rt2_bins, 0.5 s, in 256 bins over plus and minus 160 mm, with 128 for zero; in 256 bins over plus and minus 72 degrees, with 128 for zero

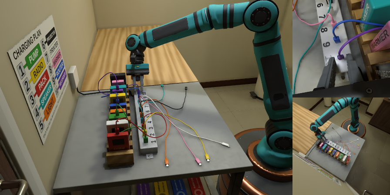R 739 -184 853, 4 59 -81, 100 -2 3, 22. Base. Camera 774 773 1399, -6 -85 -53, -99 10 -4

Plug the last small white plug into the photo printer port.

0 127 110 175 128 128 128 204 128 128 128
